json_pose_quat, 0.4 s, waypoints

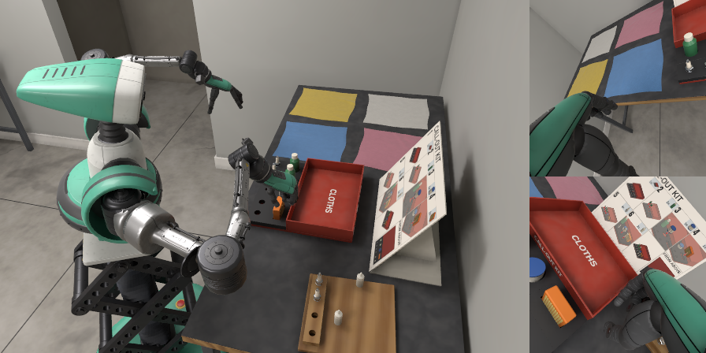R 468 -156 135, 1 0 -100, 99 -17 1, 15, tips 15 26 124, 15 68 126, 7 43 74, -10 40 66, -21 39 60. L 420 357 190, 0 0 -100, -100 1 0, 96, tips 15 12 123, 21 -106 124, 4 -106 125, -13 -107 122, -28 -104 102. Base. Camera 174 -1024 975, 21 75 -63, 95 -31 -5
{"right": {"position": [0.468, -0.156, 0.135], "rotation": [0.004, 0.764, 0.645, 0.002], "gripper": 0.015, "thumb": [0.015, 0.026, 0.124], "index": [0.015, 0.068, 0.126], "middle": [0.007, 0.043, 0.074], "ring": [-0.010, 0.040, 0.066], "little": [-0.021, 0.039, 0.060]}, "left": {"position": [0.420, 0.357, 0.190], "rotation": [0.003, 0.704, -0.710, 0.000], "gripper": 0.096, "thumb": [0.015, 0.012, 0.123], "index": [0.021, -0.106, 0.124], "middle": [0.004, -0.106, 0.125], "ring": [-0.013, -0.107, 0.122], "little": [-0.028, -0.104, 0.102]}, "base": [0.000, 0.000, 0.000]}

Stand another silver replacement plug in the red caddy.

{"right": {"position": [0.455, -0.317, 0.130], "rotation": [-0.003, 0.783, 0.622, -0.001], "middle": [0.007, 0.044, 0.074], "little": [-0.021, 0.039, 0.059]}, "left": {"rotation": [0.003, 0.704, -0.710, -0.001]}}
